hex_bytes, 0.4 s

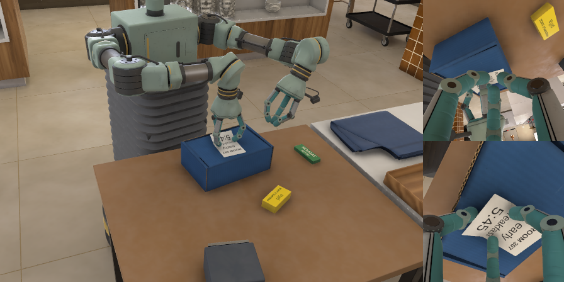R 72 712 1081, 0 100 -1, 52 -1 -85, 49, tips 0 -33 146, 28 16 147, -29 15 147. L 221 640 1082, -43 87 -26, 59 4 -81, 13, tips 0 14 147, 13 -7 147, -12 -7 146. Base. Camera 815, 2 56 83, 100 -4 0

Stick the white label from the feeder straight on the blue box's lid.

7F87FD7F6800800800A4E80080080080480680E800800800800800800800800800E8C800800800800800800800800800800800800
